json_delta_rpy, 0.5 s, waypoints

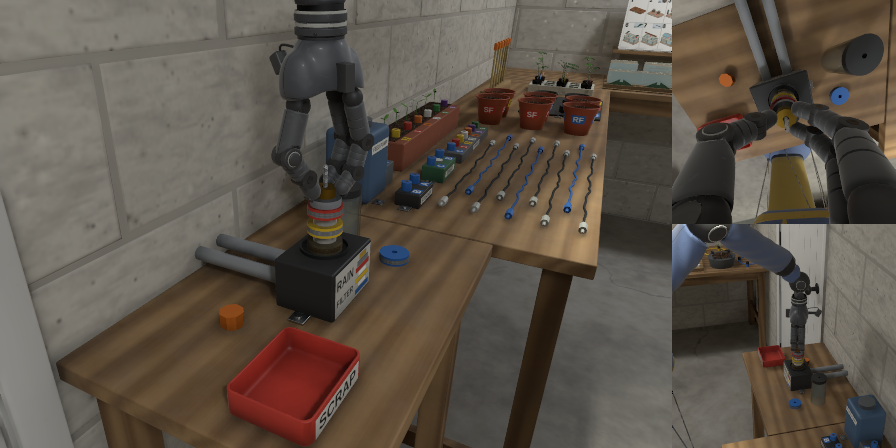R 698 55 173, 1 -4 -100, -7 -100 4, 17, tips 0 -20 176, 15 19 177, -15 19 177. Camera 272 492 398, 61 -67 -42, -73 -68 2

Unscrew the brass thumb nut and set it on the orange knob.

{"arm": {"position": {"x": -2.8, "y": -1.4, "z": 1.0}, "rotation": {"roll": -0.6, "pitch": -0.1, "yaw": 60.8}, "grip": 0.01, "thumb": {"thumb_x": 0.0, "thumb_y": 7.9, "thumb_z": -2.9}, "index": {"index_x": 0.0, "index_y": -4.8, "index_z": -1.6}, "middle": {"middle_x": 0.0, "middle_y": -6.6, "middle_z": -1.9}}}
